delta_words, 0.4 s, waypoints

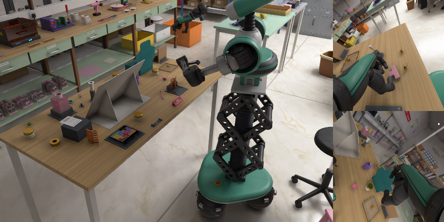R 81 664 2066, -30 94 14, -94 -27 -19, 24, tips 16 20 106, 17 74 108, 6 43 74, -10 40 66, -22 39 60. L 175 978 1959, 17 98 -5, -28 0 -96, 15, tips 17 -26 106, 17 -68 108, 6 -43 74, -10 -40 66, -21 -39 60. Base. Camera 1004, 0 53 85, 100 0 0

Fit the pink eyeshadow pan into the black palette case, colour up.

R right 0 open 1t500500500m500500500l500500500 L right 1 down 31 away 4 ccw 2 open 1t500500500i500500500m500500500r500500500l500500500
